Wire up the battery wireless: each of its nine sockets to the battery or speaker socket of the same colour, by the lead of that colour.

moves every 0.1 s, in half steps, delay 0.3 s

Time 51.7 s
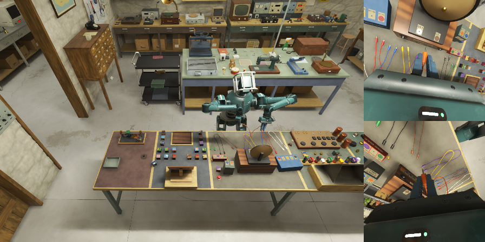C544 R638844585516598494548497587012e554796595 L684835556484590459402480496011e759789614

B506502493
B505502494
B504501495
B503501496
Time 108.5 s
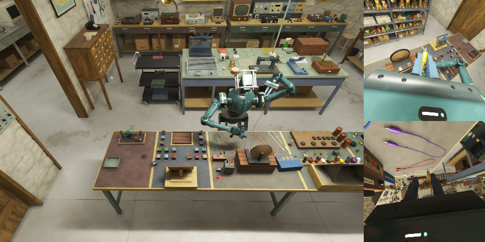C544 R661881582572565526466500594032e554843601 L674750581444548433423500564011e759775630

hold
hold
hold
hold
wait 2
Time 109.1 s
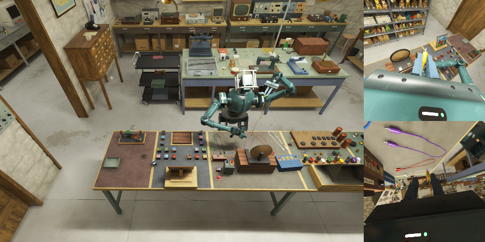C544 R661881582572565526466500594032e554843601 L674750581444548433423500564011e759775630

R514502507
R532506517498500504505
R546510524496500507500
R556512527495500506506
R556514527495500504500
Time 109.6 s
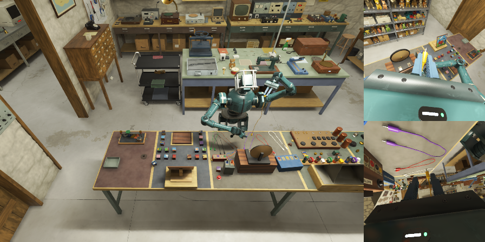C544 R663882584571565526466500594032e555843601 L674750580444548433423500564011e759775630

R552514525497500505500
R544514520
R531514514499500502500
R524514510
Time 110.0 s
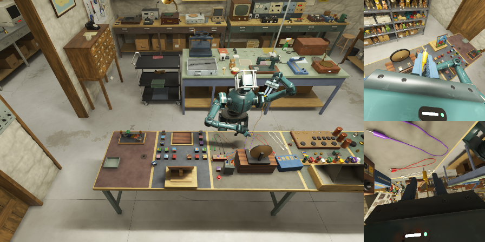C544 R675884589568569524466501594040e563841595 L674750580444548433423500564011e759775630

R520512508
R512508504
hold
hold
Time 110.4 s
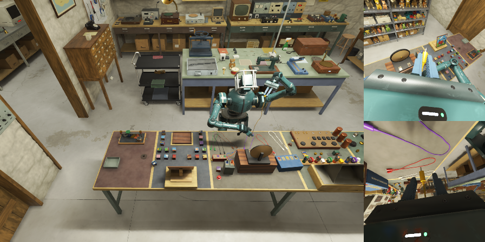C544 R681888592567570524466501594040e571841592 L674750581444548433423500564011e759775630

R500498500500500500460
hold
R500500500
hold
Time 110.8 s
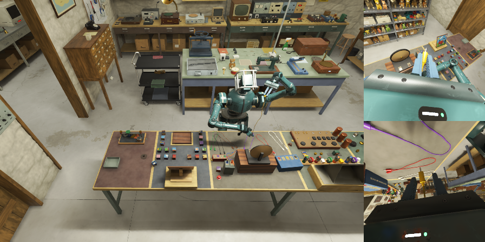C544 R682888592567570524466501594040e572842591 L674750581443548433423500564011e759775630

hold
hold
hold
hold
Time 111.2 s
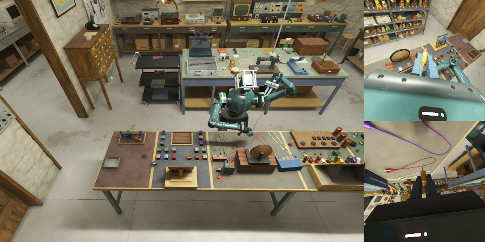C544 R683888592567570524466501594012e572842591 L674750580444548433423500564011e759775630

hold
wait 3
R515510485493498501500 L505510498503498499500
R532522469486496502500 L515522497507494499500
R549534453470492502500 L527538491513488500500
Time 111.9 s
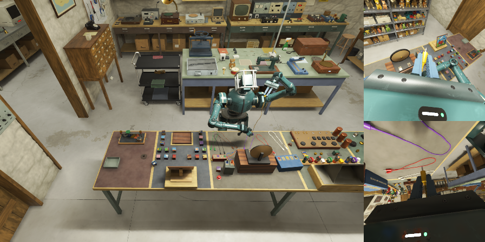C544 R682888592567570524466501594012e572842591 L674750580443548433423500564011e759775630

R560542441453488505500e576486479 L534552491519484499500
R562542437442484508500e583474480 L541564490523480499500
R555538443440482512500 L546570490523478499500
R542530450440482516500 L548574489524478497500
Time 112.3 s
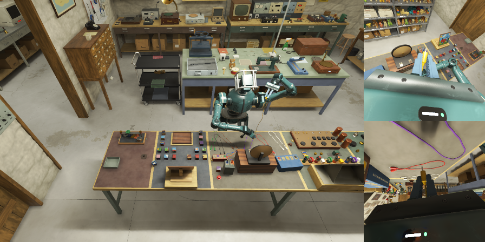C544 R690894585565574514461516591012e579842589 L678756579448553433419495559011e761776630

R533524458441482519500 L548574489526478498500
R525520465443480522500 L548574489526480498500e523522508
R521516468444480525500 L548576489526480498500e522522509
R517512473447480529500 L548574491523478499500
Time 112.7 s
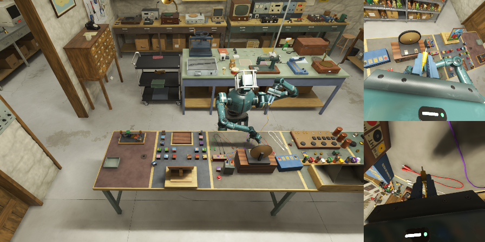C544 R701902573557581488446548570012e597837586 L688772577460566436411487544011e766781631

R515510476448480534500e570470512 L548574491524478497500
R510508476450482535500e565486514 L548572491524478497500e508510502
R508506480453482539500e558508514 L545570492525478499500e516524499
R507506479456482540500e553522516 L538558493521482499500e513526496
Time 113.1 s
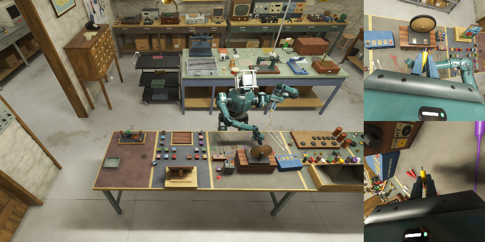C544 R706905566544581462427557537012e611832586 L699789574470578444405482525011e771787632

R508508475461484541500e547532518 L532550494519484499500
R508514463475490527500e531538514 L522534496513488498500
R507520456486496513500e521530511 L514522498508492497500
R504516466495498504500 L508514497505496498500
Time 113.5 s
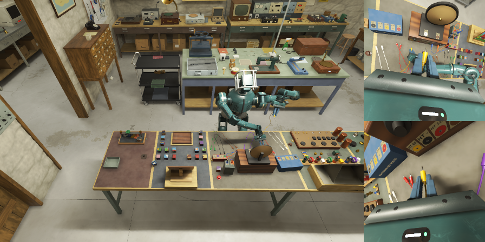C544 R708907561527575439408540508012e624832589 L708803572479587455402480508011e775792632

R503510481 L505508498504498500500
R502506492500500500500
R500502496 L500502500
hold
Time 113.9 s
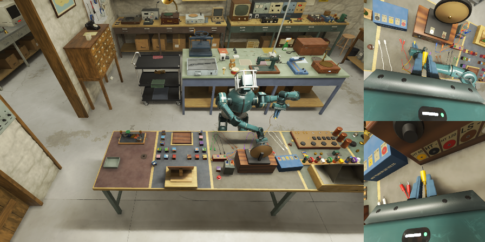C544 R709910553522571433405530502012e629838592 L711808572482590459402481501011e776793632

L500500500
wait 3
R499502493
R498504483
R498504478
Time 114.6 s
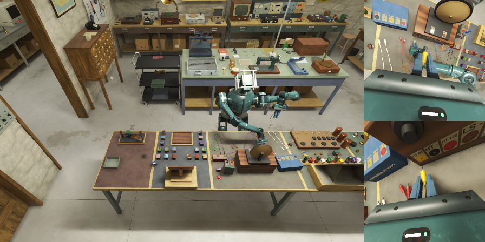C544 R709911552521571433405530502012e630839592 L711808572482590460402481501011e776793632

R497504480
R499502481
R501500485
R501500489
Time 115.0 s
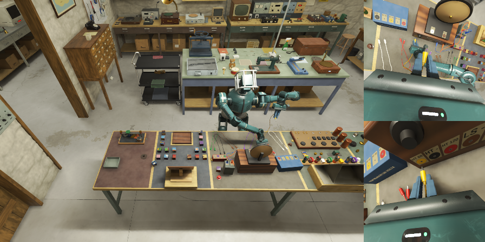C544 R709911549521571433405530502012e629840592 L711808572482590460402481501011e776793632

R500500491
hold
hold
hold
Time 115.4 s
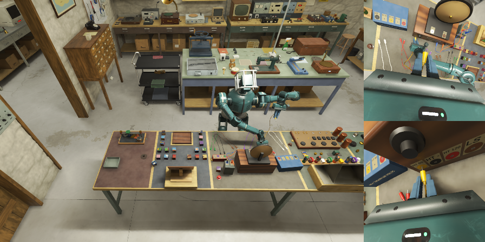C544 R708912546521571433405530502012e629840592 L711808572482590460402481501011e776793632

R499500488
R499500481
R500500478
R499500475
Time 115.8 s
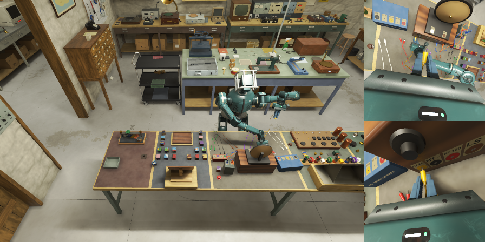C544 R708912545521571433405530502012e629840592 L711808572482590460402481501011e776793632

R499500468
R499500463
R498500470
R499498472
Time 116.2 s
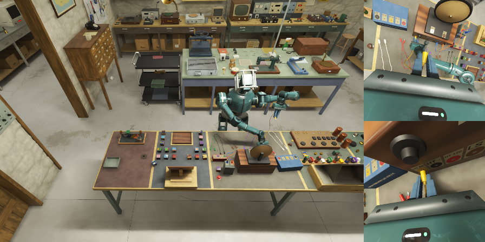C544 R708912544521572434405530502012e630841592 L711808572482590460402481501011e776793632

R499498481
R498498490
R499498497
R499498502
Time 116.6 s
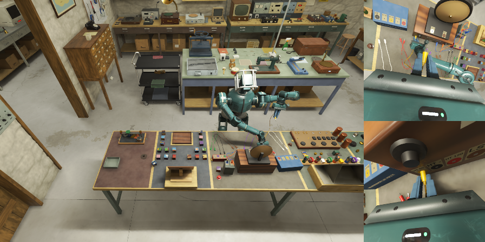C544 R709912543521573435405530502012e630841593 L711808572482590460402481501011e776793632

R498498504
hold
hold
R500500500500500500500
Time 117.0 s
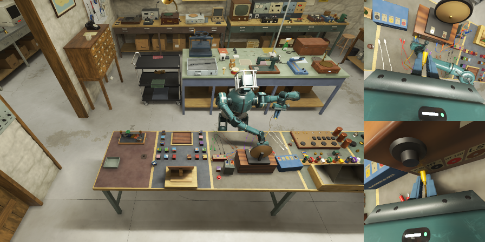C544 R709912543522572434405530502012e629841592 L711808571482590460402481501011e776793632

hold
hold
hold
R499500502500500500511
hold
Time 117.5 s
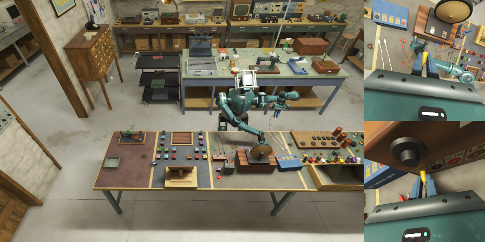C544 R708912543522571433405530501012e629841592 L711808572482590460402481501011e776793632

hold
hold
R497492505 L503504499501496503500
R493478519 L508514493505490507500
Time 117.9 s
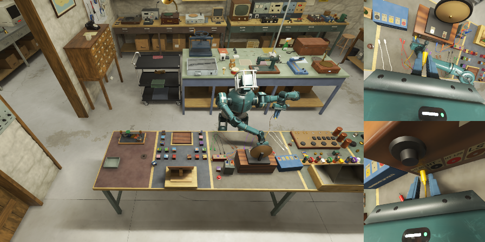C544 R708912543522571433405530501023e629841592 L711808572482590460402481501011e776793632

R489460535 L516526486511480514500
R485440551 L527542478518468523500
R478424560 L537556472523460530500
R469418563502500501500e464434488 L542564468524456533500
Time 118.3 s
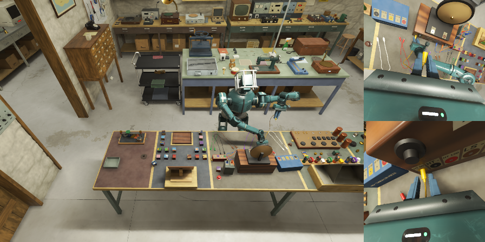C544 R707909546522571433405530501023e628840591 L713810571481590461403477495011e776794632

R455420556504500502500 L543570464525454531500
R429430537507498504500 L547574461525454531500
R410440521511498506509 L549576458524454533500
R403444513512498504500e400448498 L551580454524454533500e514534507
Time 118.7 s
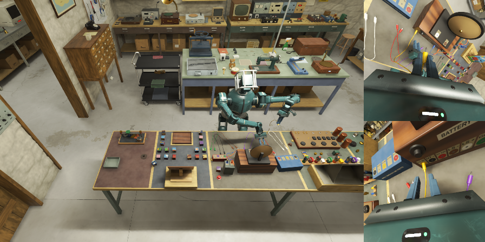C544 R702892559522572434405530501023e621828588 L721823564471591470417460461011e781802633

R401444512512498504500 L554582453526454532500e509526505
R401444512512498504500 L556582453525454531500
R400444511511498506500 L554582452524454533500
R402444510511498506500 L554580453524454533500
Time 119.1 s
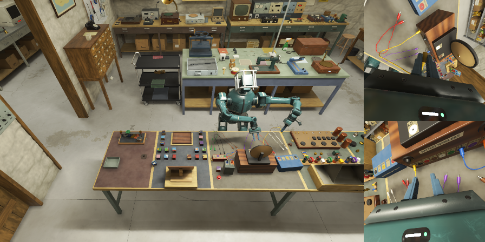C544 R682878564522576439404528501032e602816587 L732840554458587475448454428011e784811634

R400442511512498504500e395466542 L554580453525454531500
R401444512512498504500e395468551 L551574454525454531500
R401444512512498504500 L548572455525454531500
R401442512512498504500 L546568459524454533500
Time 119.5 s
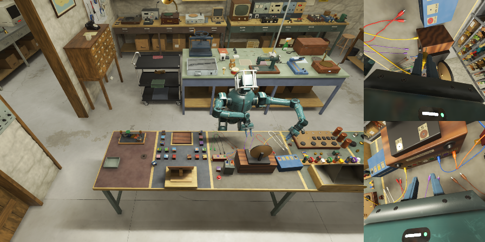C544 R661866567520581446403525501032e579808591 L744858544446580474488462408011e785817633

R402444510510496503500 L542564459524454533500
R407446510509496505500 L538562461525456531500
R417452509509498505500 L525560465521462524500
R435464507510498503500 L504556475511478514500
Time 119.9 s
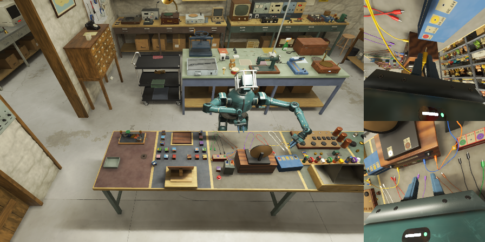C544 R639853570519586452403522501032e557803604 L754874534437571468528483406011e783823626

R455476504 L490548484
R474484502504500502500 L488530492500498500500
R487492502 L491516495
R496496500
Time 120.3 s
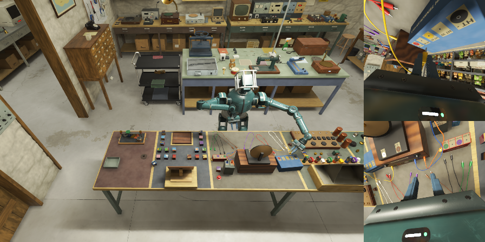C544 R623844572518589458402520500032e543804616 L758886527434565462549500413011e779831619

hold
L500500500
hold
hold
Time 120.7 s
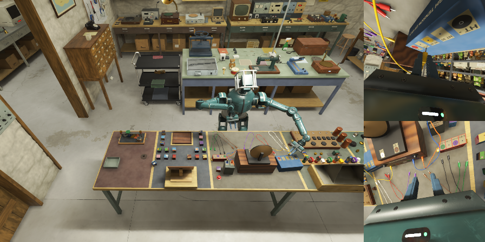C544 R620842572518590459402520501032e541805619 L756890526434565462550500413011e778833618

L499508497502500501500
L499516497
L499520497502500501500
L498520499
L498516499
L500514500
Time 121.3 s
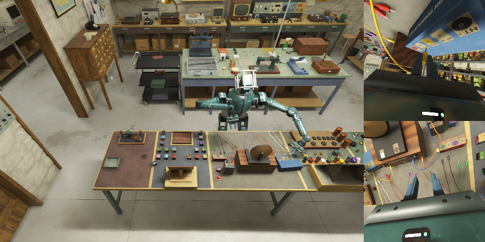C544 R620842572518590459402520501032e541805619 L756891526434565463550501413011e777834617

L500512500
L500510500
L500508500
hold
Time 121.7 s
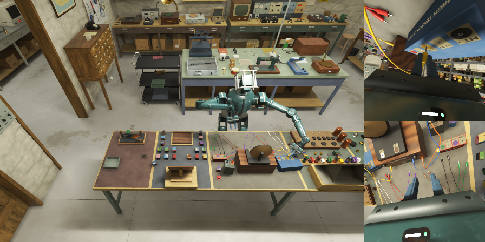C544 R620842572518590459402520501032e541805619 L756895526434565463550502413011e776836616

hold
L502512501
L502520501
L502524501
L502526501
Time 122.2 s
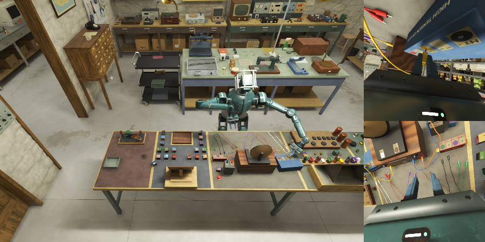C544 R620842572518590459402520501032e541805619 L756896526433565463550501413011e776837615

L502532501
L502538501
R502502496
hold
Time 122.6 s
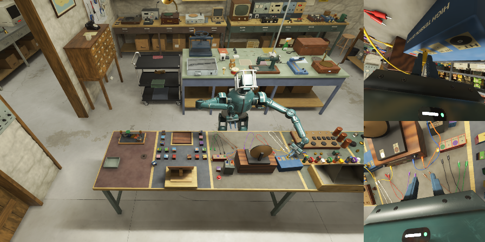C544 R620842573518590459402520501032e541805619 L756898526433563462550501413011e775838615

L500520500
L500510500
L500502500
L500498500
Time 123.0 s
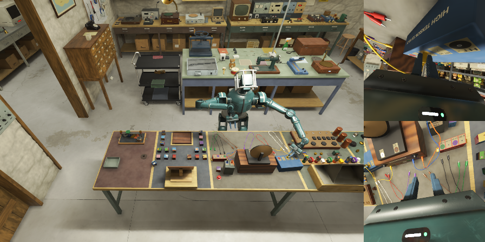C544 R620842573518590459402520501032e541805619 L756899526432563462550501413011e774839614

L500496500
hold
hold
L500496500502500501511
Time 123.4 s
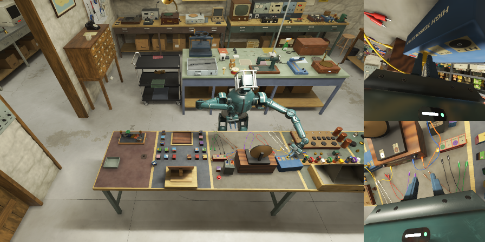C544 R620843572518590459402520501032e541805619 L756899526433565463550502413011e775838615

hold
L500496500500500500500
hold
L509494505
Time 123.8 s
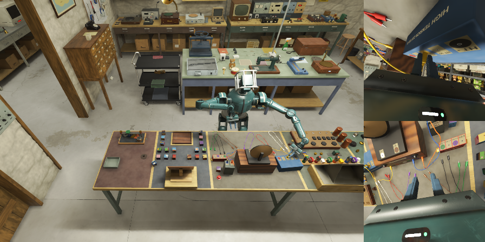C544 R620842572517590459402519501032e541805619 L756898526433565463550502413017e775838615

L520478513
L538458522500500500509
L554440530
L563428535e524464533
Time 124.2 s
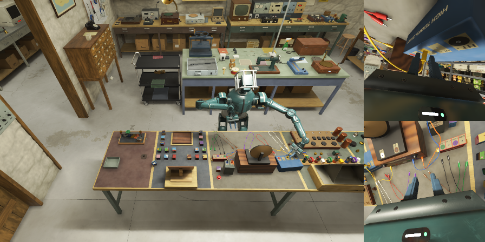C544 R620843572518590459402520501032e541805619 L757897526433565463550502413022e775837615

L562426537
L549430528
L523442512
L505456503
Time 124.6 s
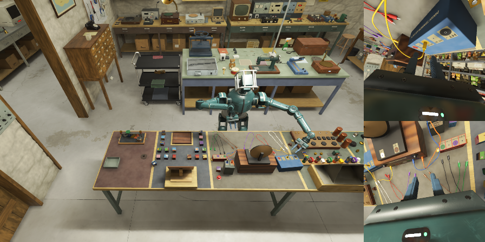C544 R621842572518590459402520501032e541805619 L769883533434565463550502413031e780832621

L498472499
L498486499
hold
hold
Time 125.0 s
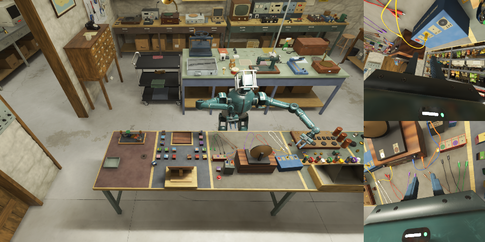C544 R620843572518590459402520501032e541805619 L774872536433565463550502413031e782827625

hold
B498501505
B491504518
B482507536
B474510551
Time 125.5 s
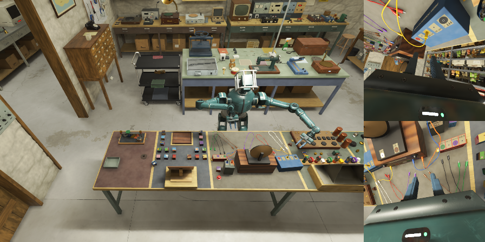C544 R620843572518590459402520501032e541805619 L774871536433565463550502413031e782826625

B470511558
B470511556
B475509548
B483506533
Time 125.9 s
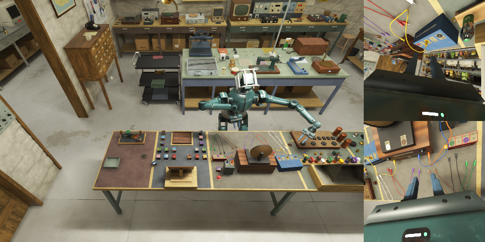C544 R633843576522590461402520491032e550805614 L790871555437565457558502419031e789826645

B493503514
hold
hold
hold
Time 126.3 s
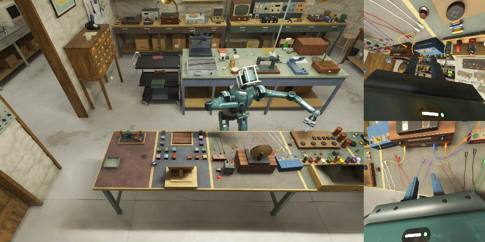C544 R652842585527590465405519477032e563805611 L810871587444565448570502428031e796826676

hold
hold
hold
R519514499493496501500 L496502498500502496500
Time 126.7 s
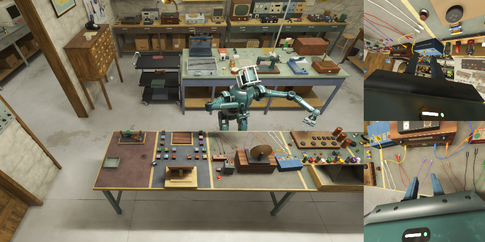C544 R652843585527590465405519477032e564805611 L810871587444565448570502428031e796826676

R540532496485490503500 L490504497498504490500
R565554496479486505500 L482506495499508484500
R586568495477484506500 L477508492499510477500
R598578494478486504500 L471510491500514470500
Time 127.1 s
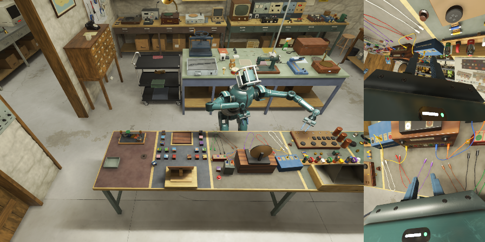C544 R655845585527588462405518474032e565805610 L809871587446566448569500428031e796826676

R599580495480488503500e611514452 L466512491500516466500
R599582495485490503500e618522460 L462512487498516465500
R601582496489494503500e619534467 L460512486496516464500
R601582496490496502500e616542477 L459512488499516463500
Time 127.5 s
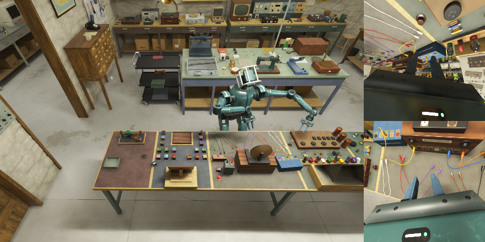C544 R674860583528583451408509462032e582806599 L803873585455575452561487422031e797824679

R601582496491496500500e615550487 L462510487499516463500
R599582495493496501500e607552497 L464508488498516465500
R599582495493496501500 L467508490499516468500
R599582495493496501500 L473508491498512474500
